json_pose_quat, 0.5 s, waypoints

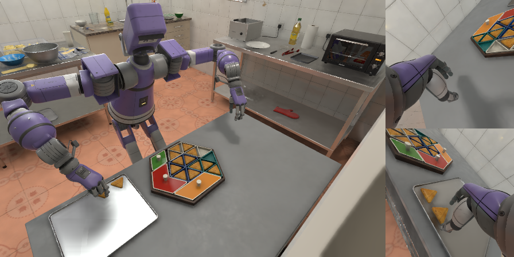R 364 -404 919, 0 0 -100, 86 51 0, 39, tips 15 9 125, 15 84 126, 6 44 74, -10 40 65. L 439 299 1008, 0 0 -100, -94 35 0, 50, tips 15 -15 125, 24 -79 126, 7 -79 125, -10 -40 66. Base. Camera 949 -449 1602, -58 53 -62, 66 75 2
{"right": {"position": [0.364, -0.404, 0.919], "rotation": [0.000, -0.495, -0.869, -0.001], "gripper": 0.039, "thumb": [0.015, 0.009, 0.125], "index": [0.015, 0.084, 0.126], "middle": [0.006, 0.044, 0.074], "ring": [-0.010, 0.040, 0.065]}, "left": {"position": [0.439, 0.299, 1.008], "rotation": [0.002, 0.570, -0.822, 0.001], "gripper": 0.050, "thumb": [0.015, -0.015, 0.125], "index": [0.024, -0.079, 0.126], "middle": [0.007, -0.079, 0.125], "ring": [-0.010, -0.040, 0.066]}, "base": [0.000, 0.000, 0.000]}

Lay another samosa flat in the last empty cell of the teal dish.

{"right": {"position": [0.364, -0.404, 0.898], "gripper": 0.040}, "left": {"gripper": 0.049, "thumb": [0.015, -0.014, 0.125], "middle": [0.006, -0.079, 0.125]}}
